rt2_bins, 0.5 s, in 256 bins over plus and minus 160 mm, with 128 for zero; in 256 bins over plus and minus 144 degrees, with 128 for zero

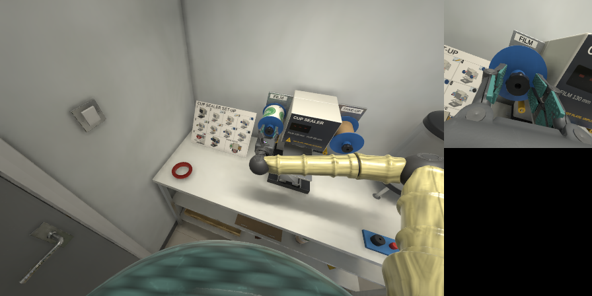R 792 -187 301, 96 -29 1, -29 -95 7, 54. Base. Camera 131 5 840, 70 5 -72, 7 -100 0

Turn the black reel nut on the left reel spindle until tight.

0 128 128 128 76 141 121 133 128 128 128
